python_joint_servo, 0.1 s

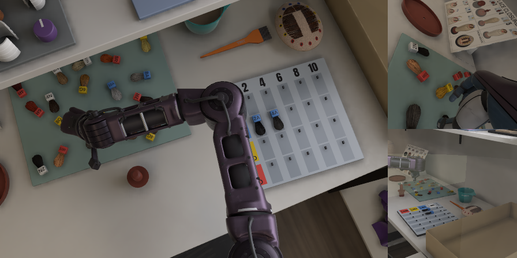R joints 80 28 -96 99 49 -55 38, 539 7 75, 12 -13 -98, 73 69 0, 19, tips 13 17 105, 12 61 106, 6 37 62, -9 34 55, -18 32 50. Torso joints 600. Base. Camera 177 -104 1130, 20 -12 -97, -52 -85 0
arm.servo_j([1.403, 0.484, -1.682, 1.733, 0.849, -0.964, 0.666])
arm.gripper.move(0.019)
arm.move_thumb(0.013, 0.017, 0.105)
arm.move_index(0.012, 0.061, 0.106)
arm.move_middle(0.006, 0.037, 0.062)
arm.move_ring(-0.009, 0.034, 0.055)
arm.move_little(-0.018, 0.032, 0.050)
torso.move(0.600)
base.move(0.000, 0.000, 0.000)

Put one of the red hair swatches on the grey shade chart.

arm.servo_j([1.379, 0.326, -1.681, 1.644, 0.789, -1.022, 0.791])
arm.gripper.move(0.018)
arm.move_thumb(0.013, 0.018, 0.104)
arm.move_little(-0.017, 0.032, 0.050)
